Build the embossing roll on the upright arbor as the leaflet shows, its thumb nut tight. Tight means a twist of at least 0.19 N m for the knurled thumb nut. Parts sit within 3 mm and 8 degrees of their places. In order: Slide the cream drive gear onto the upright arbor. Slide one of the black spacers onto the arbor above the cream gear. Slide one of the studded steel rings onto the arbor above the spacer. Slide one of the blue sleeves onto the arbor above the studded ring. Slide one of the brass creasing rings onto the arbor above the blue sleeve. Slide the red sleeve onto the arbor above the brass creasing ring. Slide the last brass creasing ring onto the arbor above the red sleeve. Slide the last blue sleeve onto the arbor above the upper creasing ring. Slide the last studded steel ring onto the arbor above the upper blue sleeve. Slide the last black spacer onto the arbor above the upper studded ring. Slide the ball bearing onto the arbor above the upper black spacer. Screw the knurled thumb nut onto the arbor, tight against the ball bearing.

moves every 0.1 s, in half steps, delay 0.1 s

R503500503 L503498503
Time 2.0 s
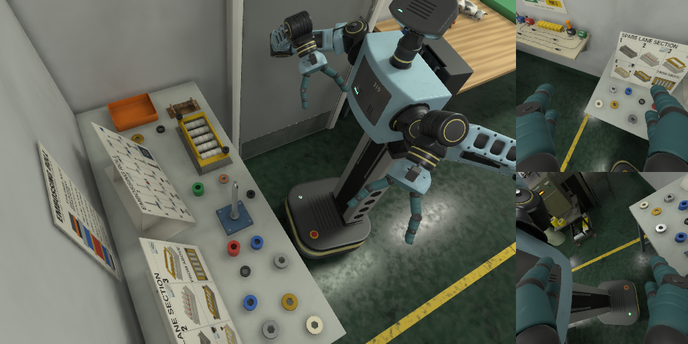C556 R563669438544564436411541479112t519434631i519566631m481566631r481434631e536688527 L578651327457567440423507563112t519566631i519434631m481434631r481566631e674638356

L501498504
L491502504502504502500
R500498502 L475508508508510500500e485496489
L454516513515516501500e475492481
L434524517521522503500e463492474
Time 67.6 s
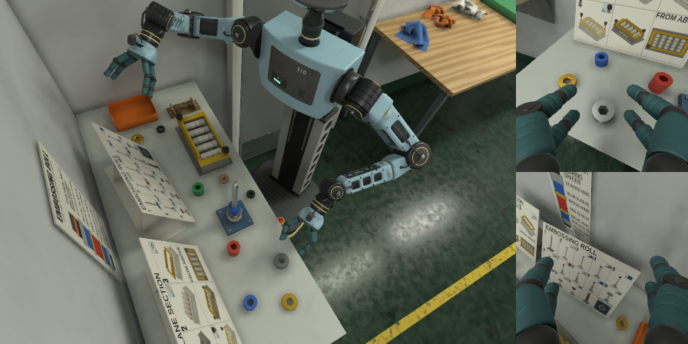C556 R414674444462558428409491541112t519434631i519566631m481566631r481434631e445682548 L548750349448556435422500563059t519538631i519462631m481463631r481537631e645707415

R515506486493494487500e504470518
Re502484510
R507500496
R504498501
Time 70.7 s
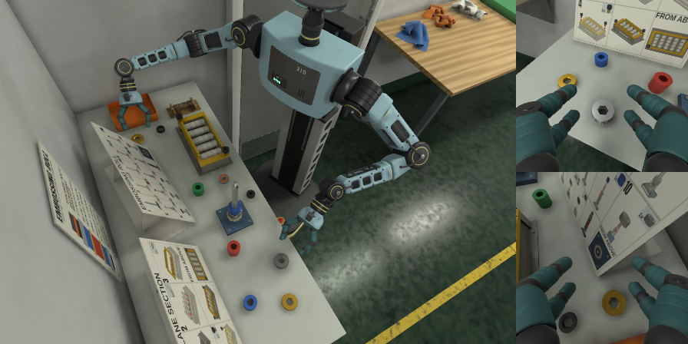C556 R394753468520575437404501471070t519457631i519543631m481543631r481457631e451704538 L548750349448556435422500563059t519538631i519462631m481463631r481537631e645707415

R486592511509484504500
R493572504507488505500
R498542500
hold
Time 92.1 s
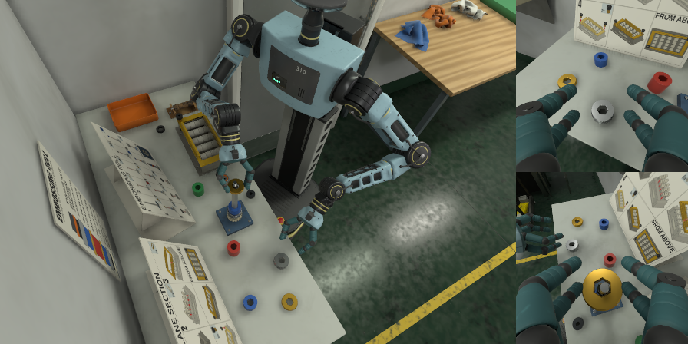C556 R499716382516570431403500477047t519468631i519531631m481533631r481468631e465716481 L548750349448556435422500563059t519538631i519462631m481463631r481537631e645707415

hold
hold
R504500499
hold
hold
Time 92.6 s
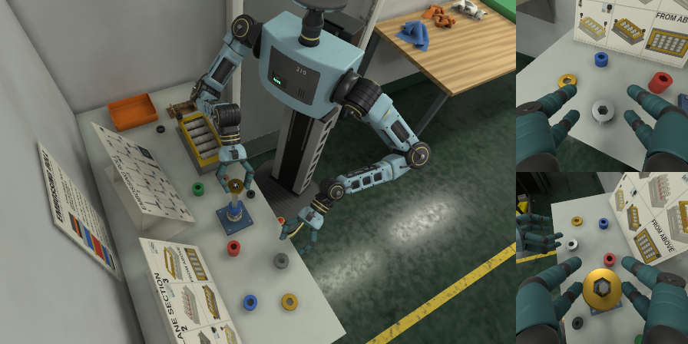C556 R498716382516571431403500477047t519468631i519531631m481532631r481468631e465716481 L548750349448556435422500563059t519538631i519462631m481463631r481537631e645707415

R504500499500504500500r500534489
R504500499500508500500
R504500499500510498500
R504498499500512498500
R504498499498512498500
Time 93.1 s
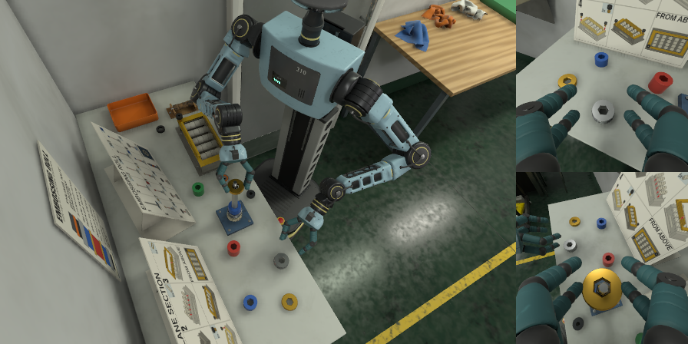C556 R498716382513571431402500481047t519468631i519531631m481532631r481468631e466716480 L548750349448556435422500563059t519538631i519462631m481463631r481537631e645707415

R506498499498512500500
R506498499500510500500r500535489
R506498499500510500500
R504498499500512498500
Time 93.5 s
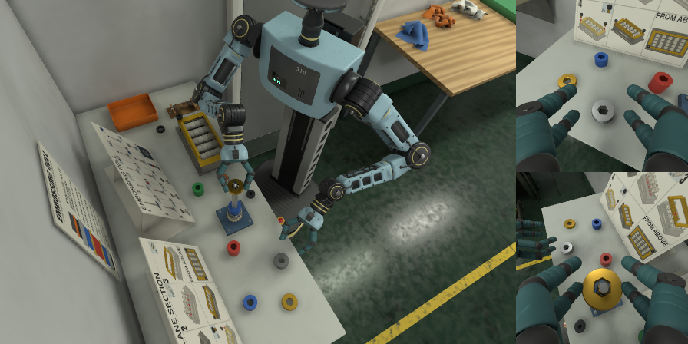C556 R498716382508571430401500488047t519468631i519531631m481532631r481468631e467716480 L548750349448556435422500563059t519538631i519462631m481463631r481537631e645707415

R504498499498512498500
R506498499498512500500r500535488
R506498501500512500500
R506498499500512500500
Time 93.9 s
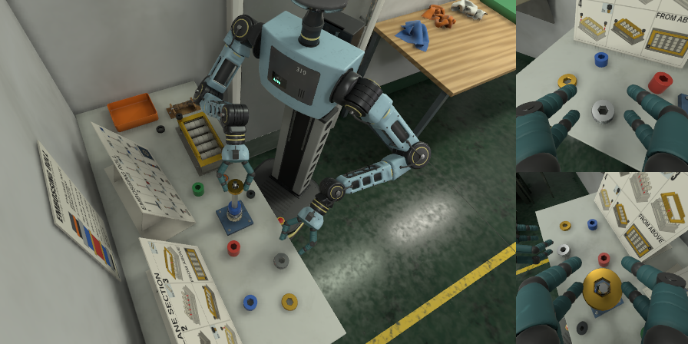C556 R498716382503571429400500495047t519468631i519531631m481533631r481468631e468717479 L548750349448556435422500563059t519538631i519462631m481463631r481537631e645707415

R506498499500510498500
R506498499498510498500
R506498499500512498500
R506498499500512500500
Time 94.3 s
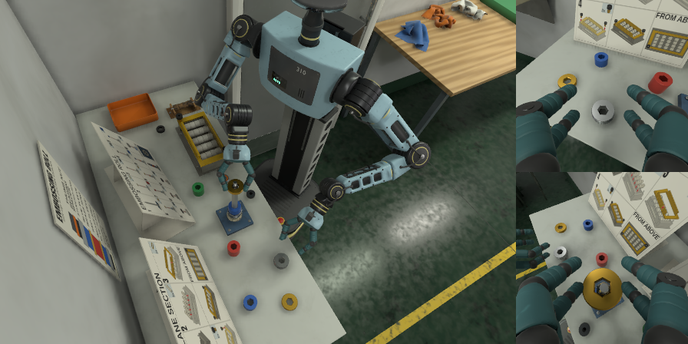C556 R498716382499571429400500502047t519468631i519531631m481533631r481468631e470717478 L548750349448556435422500563059t519538631i519462631m481463631r481537631e645707415

R506498499500512500500
R504498499498512500500r500535488
R504498499498512498500
R504498499498512500500
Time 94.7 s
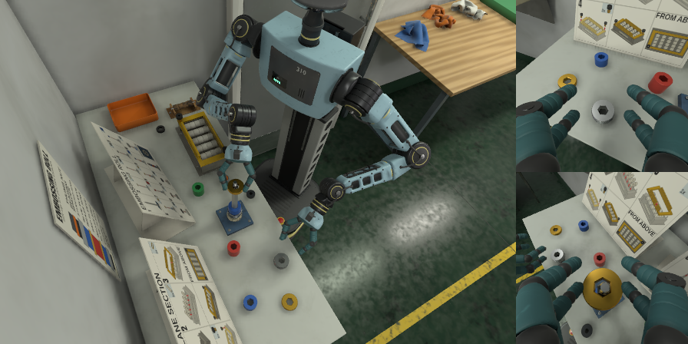C556 R498716382493571430400500509047t519468631i519531631m481533631r481468631e471717477 L548750349448556435422500563059t519538631i519462631m481463631r481537631e645707415

R506498499500512500500
R506498499500512500500
R506498499500512498500
R504498499500510498500
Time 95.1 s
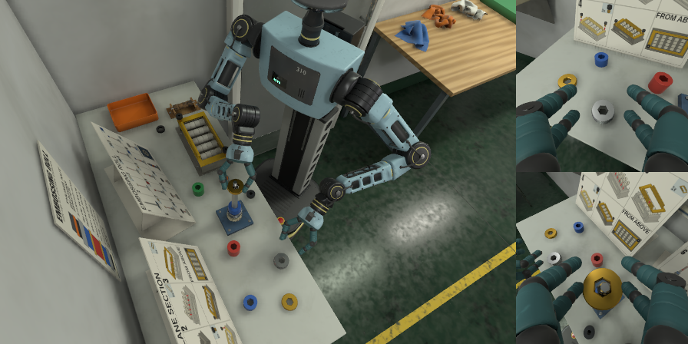C556 R498716382488571430401500516047t519468631i519531631m481533631r481468631e473718476 L548750349448556435422500563059t519538631i519462631m481463631r481537631e645707415

R504498499500510498500
R506498499500512500500
R506498499498512500500
hold
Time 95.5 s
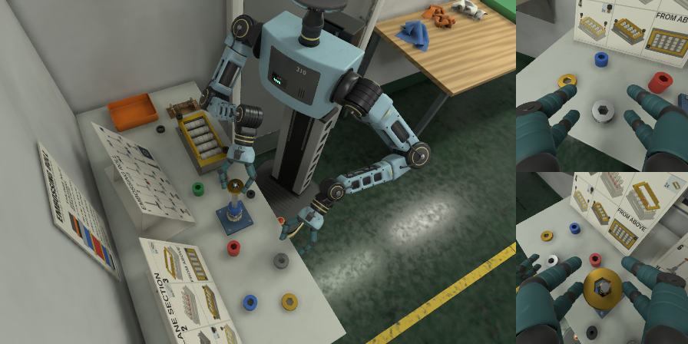C556 R498716382484571432403500523047t519468631i519531631m481533631r481469631e474718475 L548750349448556435422500563059t519538631i519462631m481463631r481537631e645707415

hold
hold
Rr500534487
R504502499500500498500
R504506499
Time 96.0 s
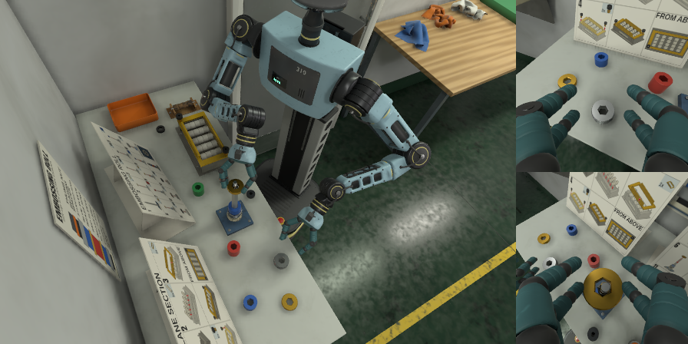C556 R498715382482571432403500525047t519468631i519531631m481533631r481469631e475718475 L548750349448556435422500563059t519538631i519462631m481463631r481537631e645707415

R504510499
R504512499
R502498500r500534488
R504496499
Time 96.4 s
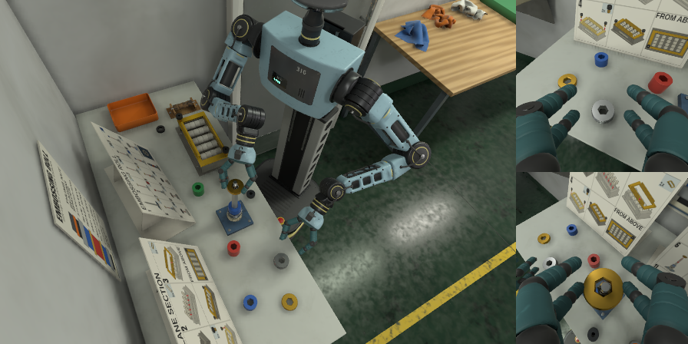C556 R498716382482570431403500525047t519468631i519531631m481534631r481469631e475718475 L548750349448556435422500563059t519538631i519462631m481463631r481537631e645707415

Rr500533488
hold
hold
hold
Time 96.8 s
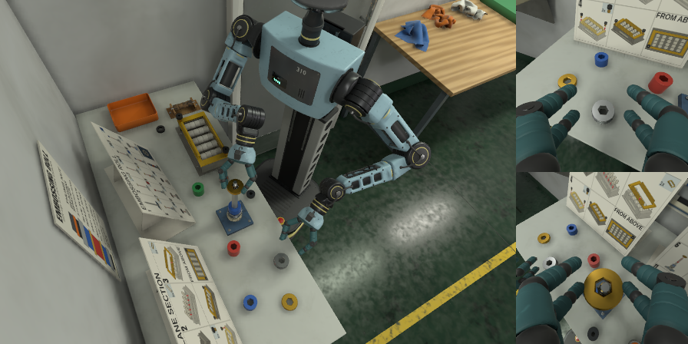C556 R498716382482571432403500525047t519468631i519531631m481534631r481469631e475718475 L548750349448556435422500563059t519538631i519462631m481463631r481537631e645707415

R506498499500496498500
R506498499500494498500
R504498499500490498500r500532489
R504498499498490498500
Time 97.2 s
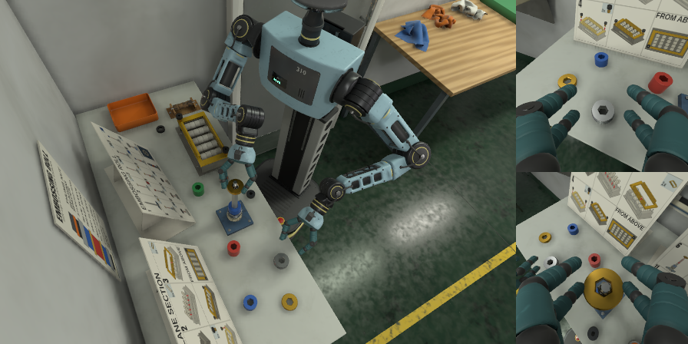C556 R498716382484571431403500523047t519468631i519531631m481534632r481469631e474718475 L548750349448556435422500563059t519538631i519462631m481463631r481537631e645707415

R504498499498488500500
R504498499498488500500
R504500499500488498500
R504498499500490498500
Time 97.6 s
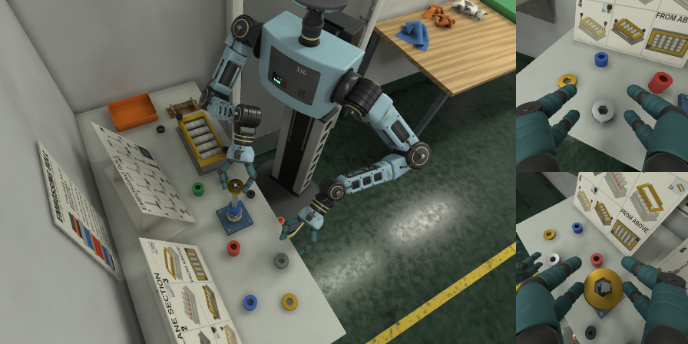C556 R498716382489571430401500516047t519468631i519531631m481534632r481469631e473718476 L548750349448556435422500563059t519538631i519462631m481463631r481537631e645707415

R504498499500490498500
R504498499498488500500
R504498499498488500500
R504498499498488498500
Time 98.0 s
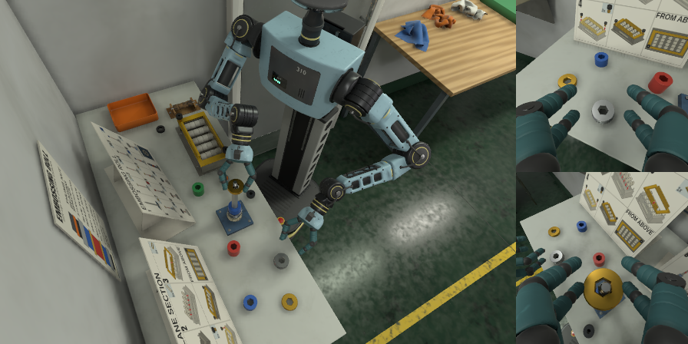C556 R498716382494571430400500509047t519468631i519531631m481534632r481469631e472718477 L548750349448556435422500563059t519538631i519462631m481463631r481537631e645707415

R502498498500490498500r500531490
R502498498500490498500
R503498497500488500500
R503498497498488500500
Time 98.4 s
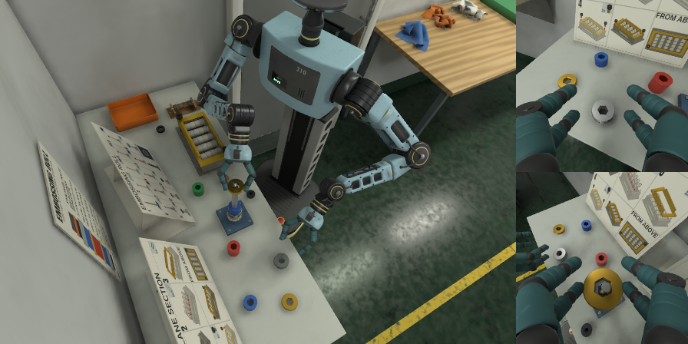C556 R498716382499571430400501502047t519468631i519531631m481534631r481469631e471718478 L548750349448556435422500563059t519538631i519462631m481463631r481537631e645707415

R504498499498488500500
R503498497498488498500
R502500498500488498500
R502500498500488498500
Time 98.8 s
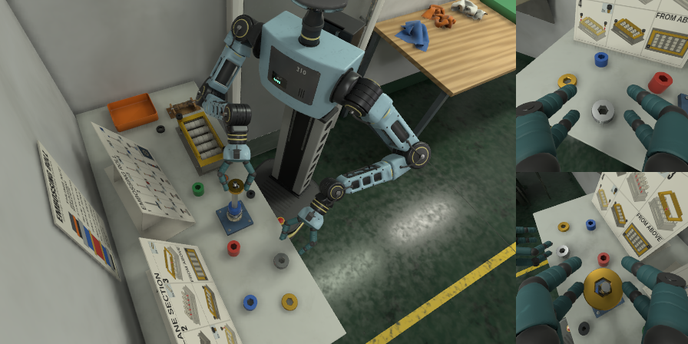C556 R499715382504571429400500495047t519468631i519531631m481534631r481469631e469718479 L548750349448556435422500563059t519538631i519462631m481463631r481537631e645707415

R503498497498488500500
R503498497498488500500r500531490
R504498499498490500500
R503498497500490498500
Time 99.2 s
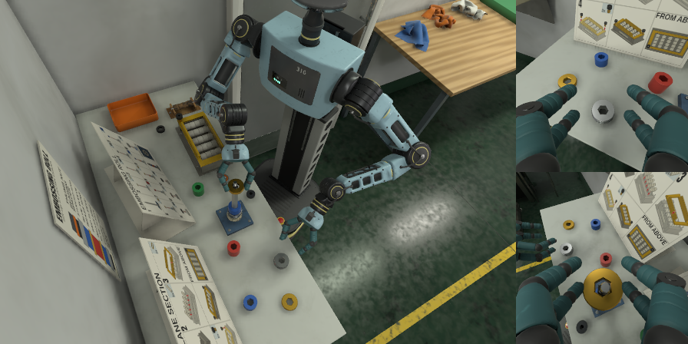C556 R499715382509571430401500488047t519468631i519531631m481533632r481469631e468717480 L548750349448556435422500563059t519538631i519462631m481463631r481537631e645707415

R503498497500488498500
R503498497500488498500
R503498497498488500500
R503498497498488500500
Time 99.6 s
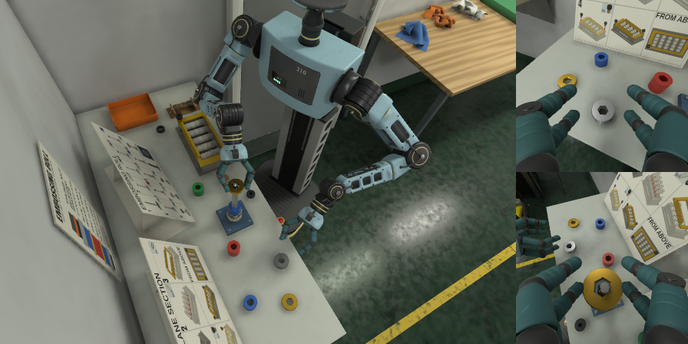C556 R499715382514571431402501481047t519468631i519531631m481533632r481468631e467717480 L548750349448556435422500563059t519538631i519462631m481463631r481537631e645707415

R503500497498488500500
R503498497500488498500e490492500
R503498497500488498500
R503498497498488498500
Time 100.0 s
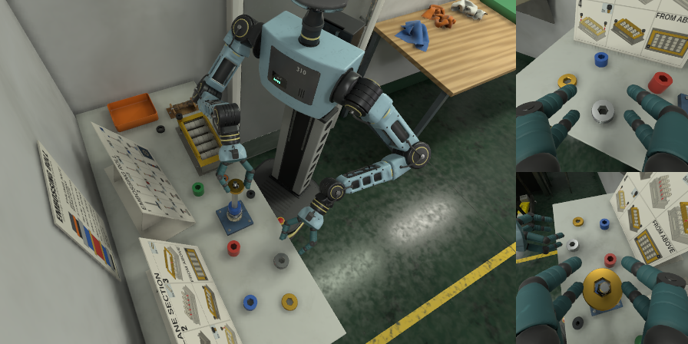C556 R499715382519571432403501474047t519468631i519531631m481533631r481468631e465716481 L548750349448556435422500563059t519538631i519462631m481463631r481537631e645707415

R505498497498488500500
R505498497498490500500
R505498497500490500500r500532489
R505498497500488498500
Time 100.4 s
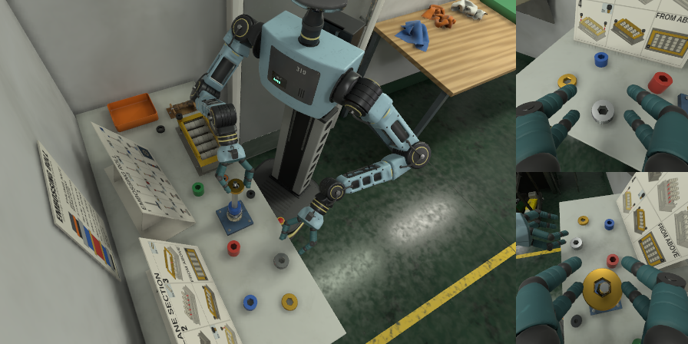C556 R499715382523571433405500468047t519468631i519531631m481533631r481468631e465715481 L548750349448556435422500563059t519538631i519462631m481463631r481537631e645707415

R505498497498488498500
R505498497498488498500
R505498497498488500500
R505498497500488500500r500533489
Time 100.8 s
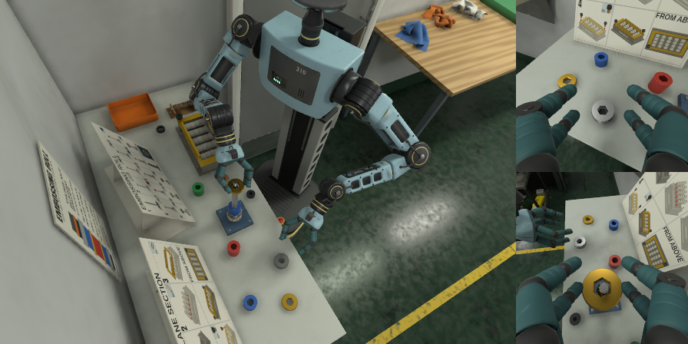C556 R499715382528570435408501461047t519468631i519531631m481532631r481468631e464715481 L548750349448556435422500563059t519538631i519462631m481463631r481537631e645707415

R505498497500488500500
R505498497500488498500
R505498497498488498500
R505498497498490498500
